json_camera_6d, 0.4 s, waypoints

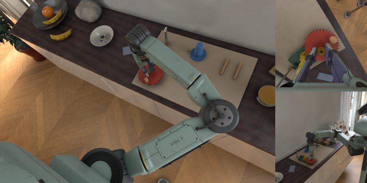R 56 -105 827, 22 34 92, -89 45 5, 25. Base. Camera 816, -21 -34 -92
{"arm": {"position": [0.056, -0.105, 0.827], "rotation": [0.392, 0.828, -0.401, -0.894, 0.446, 0.045], "gripper": 0.025}, "base": [0.000, 0.000, 0.000]}

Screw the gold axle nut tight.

{"arm": {"position": [0.055, -0.105, 0.827], "rotation": [-0.313, 0.912, -0.266, -0.925, -0.229, 0.303], "gripper": 0.001}, "base": [0.000, 0.000, 0.000]}
